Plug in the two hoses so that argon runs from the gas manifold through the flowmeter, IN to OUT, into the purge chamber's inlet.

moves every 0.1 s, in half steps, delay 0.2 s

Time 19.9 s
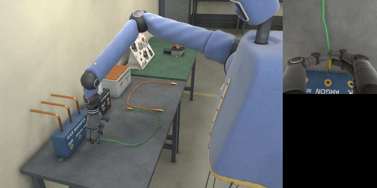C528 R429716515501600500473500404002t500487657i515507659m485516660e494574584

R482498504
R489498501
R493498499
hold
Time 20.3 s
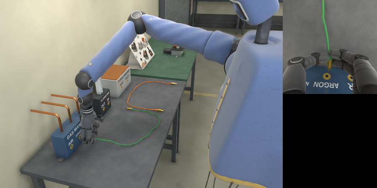C528 R423716517500600500472500404002t500487657i515507659m485516660e492575581

hold
R501496498
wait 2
R496500505504502505500
R490502510504504511500
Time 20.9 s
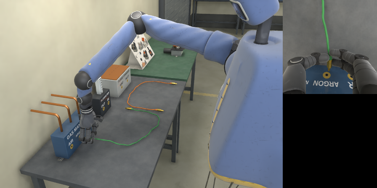C528 R423716517500600500472500404002t500487657i515507659m485516660e492576581

R488502509503504510500
R488500506
R492498501
R496496499502500501500
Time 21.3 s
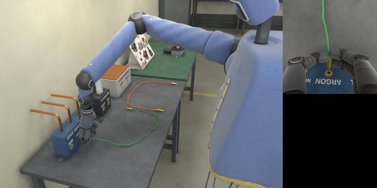C528 R420717519495600502470500405002t500487657i515507660m485516660e492576582

hold
hold
hold
R500498497
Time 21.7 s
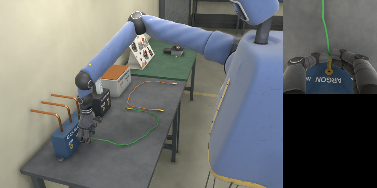C528 R419717519494600502470500405002t500487657i515507660m485516660e492576582

R497498498
R493498499
R490496500
R490496500t500516490i500486491m500483491
R492496501
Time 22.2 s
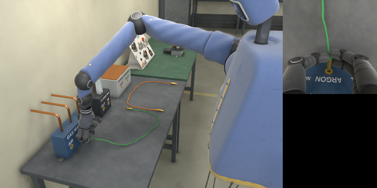C528 R418717519494600502470500405002t500487657i515507660m485516660e492576582

R490498503
R489496501
R488496503
R488498503
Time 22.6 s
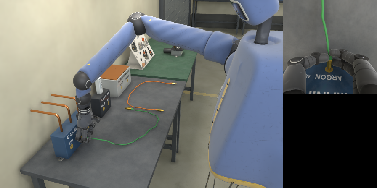C528 R416717520494600502470500405002t500487657i515507660m485516660e491577581

R488496503
R485496503
R481496505
R478496506
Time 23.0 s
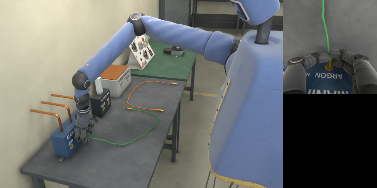C528 R415717520494600502470500405002t500487657i515507660m485516660e491577580

R484496505
hold
hold
R492494501
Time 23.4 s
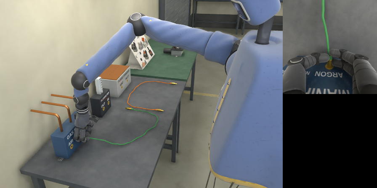C528 R414718521494600502470500404002t500487657i515507660m485516660e491578580

R498494499
R502494497
R506494495
hold
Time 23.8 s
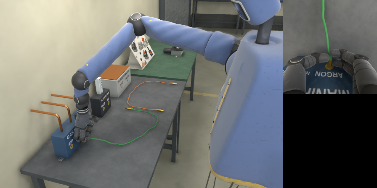C528 R414718521493600503470500405002t500487657i515507660m485516660e491578580

hold
Ri500487491m500483491
Rt500509494i500494494m500489494
Rt500496499i500508498m500501498
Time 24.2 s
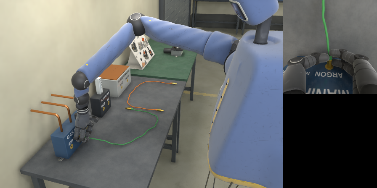C528 R414717520494600502470500405002t500487657i515507660m485516660e491577581

Rt500486501i500513499m500510500
Rt500485502i500519500m500512500
R505494496t500487503i500515502m500511501
R514478495t500495501i500509501m500505500
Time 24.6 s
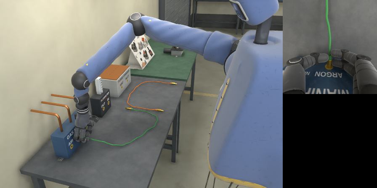C528 R414717520494600502470500405009t500483657i515513658m485517659e491577581

R531458496498500499500i500502501m500501500
R564450509498496493500e533470536
R590458527496492489500e546466548
R595474564497494490500e564478570
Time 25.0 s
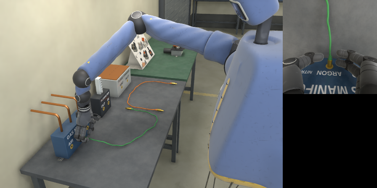C528 R418713520494600502470500405033t500471659i515527660m485527660e493575583

R583488595498496493500e577492583
R571498614e581496581
R566498620e589500581
R564496616e588500573
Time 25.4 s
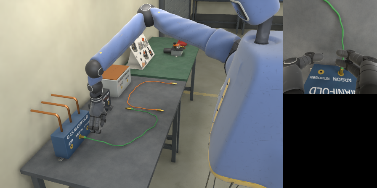C528 R435707532499600500474500403032t500472659i515526661m485527660e506569597

R566498617e593504572
R566496614e594502565
R566498617e595506561
R564496616e597506555
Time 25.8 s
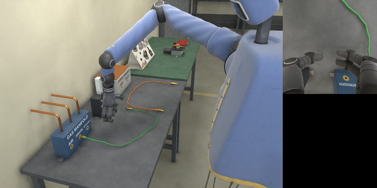C528 R449707558500600499475499403032t500472659i515526661m485527660e526568614

R564498616e598508550
R564502616e594512545
R563506612e588522540
R554522593e581554540
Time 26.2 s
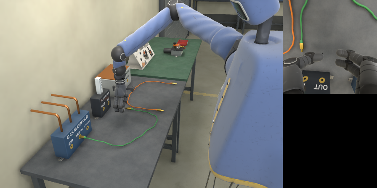C528 R463708583500600499475499403032t500472659i515526661m485527660e548569626

R542536573e569576536
R528538549e543564523
R516528528e523546513
R508512509e506530505
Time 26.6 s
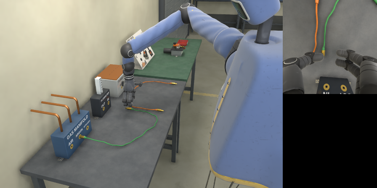C528 R474712603500600499475499403032t500472659i515526661m485527660e566578635

Re503514502
hold
hold
R498514499t500505500i500495500m500496500
